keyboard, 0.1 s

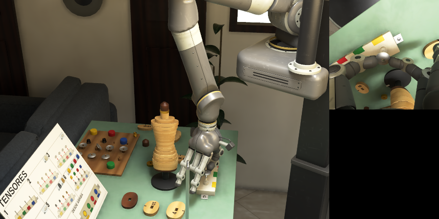R 128 910 1317, 0 100 -1, -67 -1 -74, 21, tips 0 -25 158, 30 107 170, 0 19 160, -30 108 170. Base. Camera 981, -1 45 89, 100 1 0

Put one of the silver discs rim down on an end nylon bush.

> f2 x15
